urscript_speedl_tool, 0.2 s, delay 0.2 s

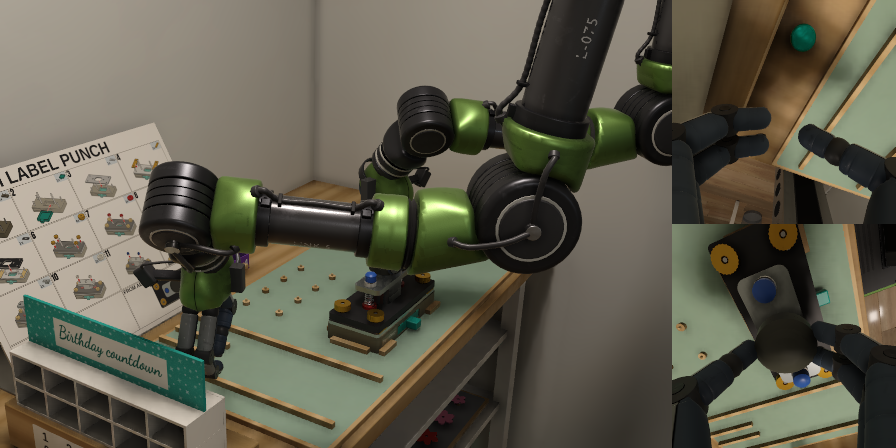R 84 513 1153, 2 100 -1, 68 -2 -73, 40, tips 0 -28 144, 12 29 147, -12 29 147. L -137 522 853, 1 100 0, 19 0 98, 20, tips 0 19 129, 12 -18 131, -12 -18 131. Base. Camera 630, 1 37 93, 100 -2 0

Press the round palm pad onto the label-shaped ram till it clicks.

speedl(in_tool([0.002, 0.000, 0.005, 0.00, 0.00, 0.00]), a=5) # right
rq_move(203) # right
set_thumb([0.000, 0.000, 0.000]) # right
set_index([0.000, 0.000, 0.000]) # right
set_middle([0.000, 0.000, 0.000]) # right
speedl(in_tool([0.000, 0.000, 0.000, 0.00, 0.00, 0.00]), a=5) # left
rq_move(214) # left
set_thumb([0.000, 0.000, 0.000]) # left
set_index([0.000, 0.000, 0.000]) # left
set_middle([0.000, 0.000, 0.000]) # left
set_base([0.000, 0.000, 0.00])
